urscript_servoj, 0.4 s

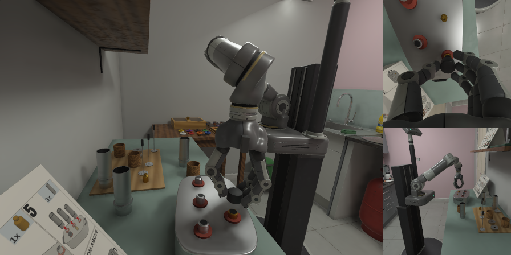R joints -16 54 71 93 -79 86 -102, 343 511 174, 0 1 -100, -100 10 0, 33, tips 0 -28 176, 30 21 177, 0 29 179, -30 21 177. Torso joints 743. Base. Camera 446 896 419, 2 -97 -24, -100 -3 4
servoj([-0.2836, 0.9474, 1.2376, 1.6204, -1.3740, 1.5057, -1.7843])
rq_move(200)
set_thumb([0.000, -0.028, 0.176])
set_index([0.030, 0.021, 0.177])
set_middle([0.000, 0.029, 0.179])
set_ring([-0.030, 0.021, 0.177])
set_torso([0.743])
set_base([0.000, 0.000, 0.0000])

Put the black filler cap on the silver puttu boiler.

servoj([-0.2919, 0.9742, 1.2136, 1.6389, -1.3866, 1.4623, -1.7493])
rq_move(225)
set_thumb([0.000, -0.024, 0.175])
set_index([0.030, 0.022, 0.177])
set_middle([0.000, 0.021, 0.177])
set_ring([-0.030, 0.022, 0.177])
